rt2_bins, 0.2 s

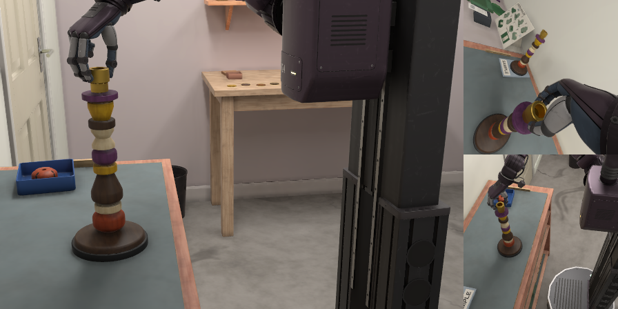R 474 29 1192, -1 0 -100, 82 57 -1, 31, tips 12 15 104, 20 59 105, 5 58 106, -8 33 56, -18 33 50. Base. Camera 477 1033 1359, -22 -93 -30, -97 23 0

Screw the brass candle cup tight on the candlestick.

0 127 128 128 128 128 46 212 129 140 124 127 122 126 127 121 126 128 128 127 129 128 127 128 128 128
